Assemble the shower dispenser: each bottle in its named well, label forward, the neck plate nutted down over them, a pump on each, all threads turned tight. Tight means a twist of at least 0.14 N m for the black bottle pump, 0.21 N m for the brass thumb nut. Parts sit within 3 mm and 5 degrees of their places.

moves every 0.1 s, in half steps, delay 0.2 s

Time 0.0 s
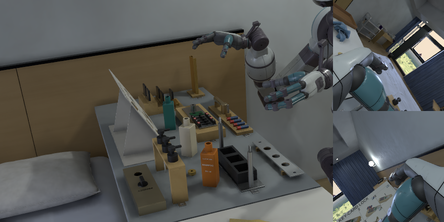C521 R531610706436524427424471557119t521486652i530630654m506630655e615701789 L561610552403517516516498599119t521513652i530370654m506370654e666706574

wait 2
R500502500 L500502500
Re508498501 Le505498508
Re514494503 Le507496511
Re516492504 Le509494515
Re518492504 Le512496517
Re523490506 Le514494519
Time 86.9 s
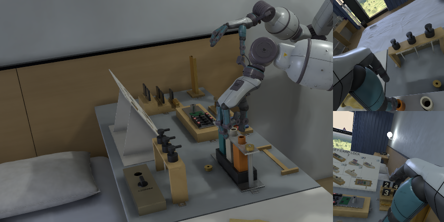C521 R556619739462584462408460504119t521486652i530630654m506630654e681636823 L532638555501600500578499562026t521474653i522410654m508446592e667608550

L448554563496432498500
L451574559496436498500
L459594552498446498500
L466606543498454500500
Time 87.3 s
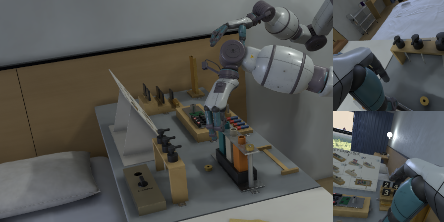C521 R556619739462584462408460504119t521486652i530630654m506630654e680636823 L521646568500600501540499592026t521474653i522410654m508446592e645619570

L475606532498466500500e461522572
L482594524498474500500e471514555
L489570513498484500500
L495548511498490500500
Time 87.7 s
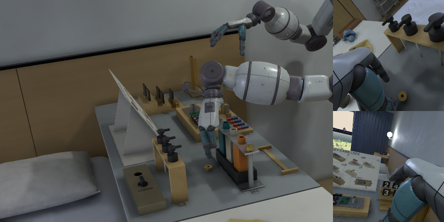C521 R555619739462584462408460504119t521486652i530630654m506630654e681636823 L514665576500600501511499599026t521474653i522410654m508446592e633625589

L498522504
L500508502
hold
hold
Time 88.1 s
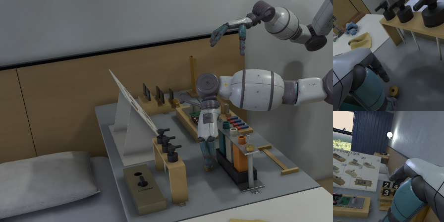C521 R555619739462584462408460504119t521486652i530630654m506630654e681636823 L513674578500600500505500600026t521474653i522410654m508446592e630626595

hold
L500504500
L498506500500498502500
L498510498
L498510498
L500512498
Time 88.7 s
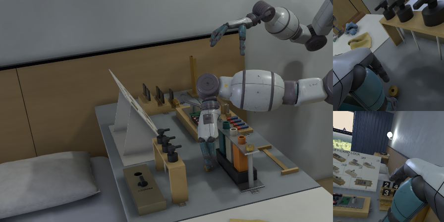C521 R555619739462584462408460504119t521486652i530630654m506630654e681636823 L513675578500600500504500600026t521474653i522410654m508446592e630626595

L500512500
L500512500
L500512500
L500512500
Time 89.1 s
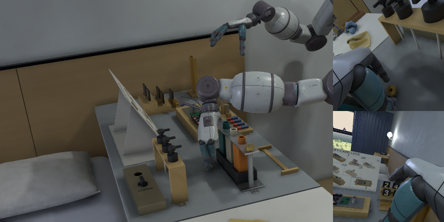C521 R555619739462584462408460504119t521486652i530630654m506630654e681636823 L513677577500600500504500600026t521474653i522410654m508446592e630627595

L500512500
L500510500
L500512500
L500512502
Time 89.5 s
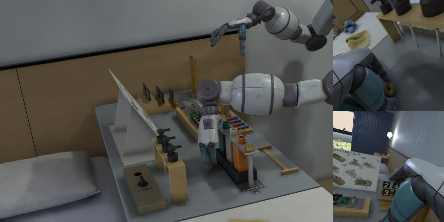C521 R555619739462584462408460504119t521486652i530630654m506630654e681636823 L513679577500600500504500600026t521474653i522410654m508446592e630627596

L500500500
L500500500t500499500i500501500
Lt500495500i500505500m500500498
Lt501492499i501508499m500501496
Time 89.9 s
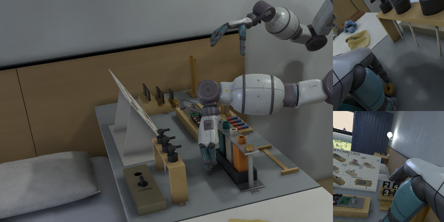C521 R556619739462584462408460504119t521486652i530630654m506630654e681636823 L513680577499600500504500600025t521474653i522410654m508446593e630627596

Lt501492499i501508499
Lm500500496
Lt499504501i499497501m500499504
L500500502t499502501i500499501
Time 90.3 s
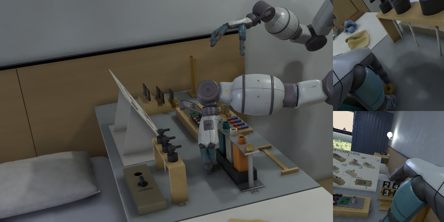C521 R556619739462584462408460504119t521486652i530630654m506630654e681636823 L513680577499600500504500600014t522467652i523417654m509447589e630628596

Lt499499501i500501501
R500500500 Lt500496500i501503500
Lt500495500i500505500
Lt500496500i500505500
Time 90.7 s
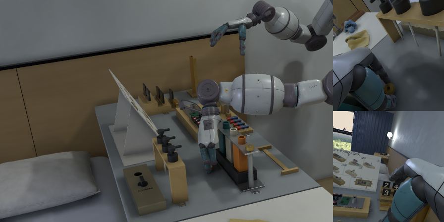C521 R555618739462584462408460504119t521486652i530630654m506630654e681636823 L513680577499600500504500600016t521467653i523416655m509446592e630628596

Lt500497500i500505500
Lt500499499i500502499
Lt500495498i501506498m500500498
Lt501491497i502509497m500501496
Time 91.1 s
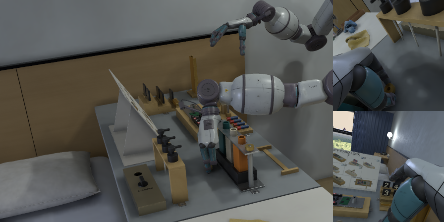C521 R556618739462584462408460504119t521486652i530630654m506630654e681636823 L513679577499600500504500600010t522463653i523420655m509446593e630628596

L500500500t501491498
L500494500i501509498m500500496
L500484500m500500496
L500458504500504500500m500500496
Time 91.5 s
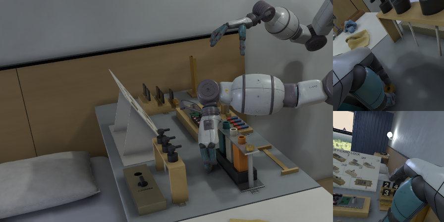C521 R556618739462584462408460504119t521486652i530630654m506630654e681636823 L513680577499600500504500600009t522462652i524421654m509447589e630628596

L505430510500506500500m500500496
L512404517500510500500
L516388525500514500500m500500496e509486467
L524384540500524500500e513486463
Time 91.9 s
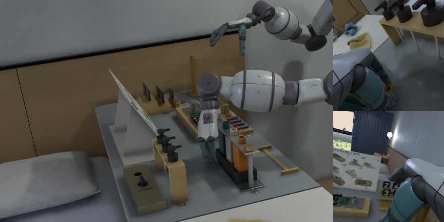C521 R555618739462584462408460504119t521486652i530630654m506630654e680636823 L513672578499600500506500600009t522463653i523421655m509446584e631627595

L529390552500530498500e517488462
L541410569502540498500m500499498e525496466
L548428580502546498500e533502467
L546456582502548498500e536506473
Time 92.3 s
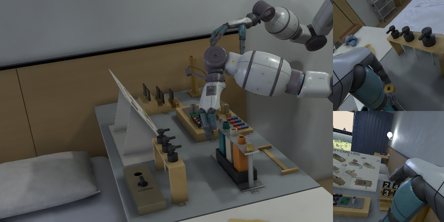C521 R555618739462584462408460504119t521486652i530630654m506630654e681636823 L517649586498600499521501598009t522463653i523421655m509446581e634625588

L541480570502542498500m500499499
L527502550502528498500
L515508527502516498500
L505508510
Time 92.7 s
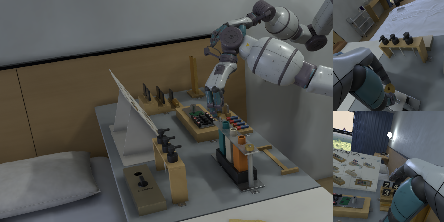C521 R556618739462584462408460504119t521486652i530630654m506630654e681636823 L526639601499600499549501587009t522463653i523421655m509445579e640626582

L502504502
hold
hold
hold
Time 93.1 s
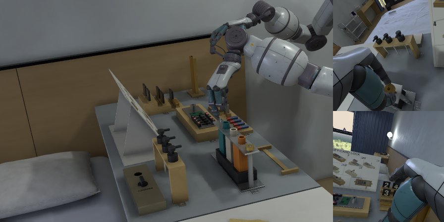C521 R555618739462584462408460504119t521486652i530630654m506630654e681636823 L528640605499600500555500583010t522463653i523421655m509445578e642627581

hold
L498502498
L498506496
L498508496
L498510498
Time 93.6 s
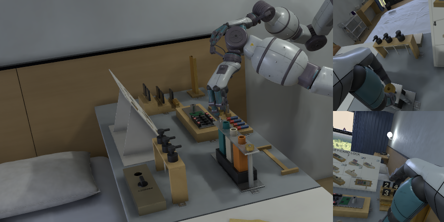C521 R555618739462584462408460504119t521486652i530630654m506630654e681636823 L528640605499600500555500583010t522463653i523421655m509445578e642627581

L500510498
L500512500
L500510500
L500510500
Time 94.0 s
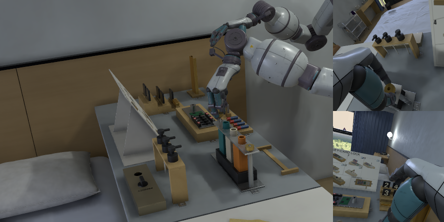C521 R555618739462584462408460504119t521486652i530630654m506630654e681636823 L528642604500600500555500583010t522463653i523421655m509445578e643627581

L500510500
L500512500
L500510500
L500508500
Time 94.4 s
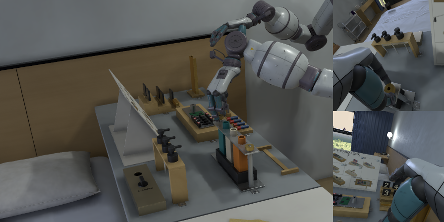C521 R555618739462584462408460504119t521486652i530630654m506630654e681636823 L528645604500600500555500583010t522463653i523421655m509445578e644628582

L500500500
hold
hold
hold
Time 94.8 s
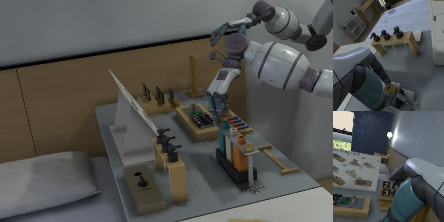C521 R556618739462584462408460504119t521486652i530630654m506630654e681636823 L528645604499600500555500583010t522463653i523421655m509445578e644628582

hold
hold
L500500500500540500500
L498500500500582500500
L500500498500604502500
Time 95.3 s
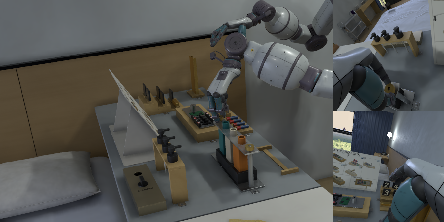C521 R555618739462584462408460504119t521486652i530630654m506630654e681636823 L528646604500600500557500582010t521463653i523421655m509445578e644628582

L500500498502600502500e556450412
L500500500502566502500
hold
hold
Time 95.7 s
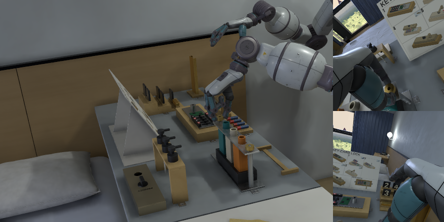C521 R556618738462584462408460504119t521486652i530630654m506630654e681636823 L528645604500600499596501530010t522463653i523421655m509445578e654621566

hold
hold
L500500500502502500500t501496499i501504499
Lt501500500i500501500
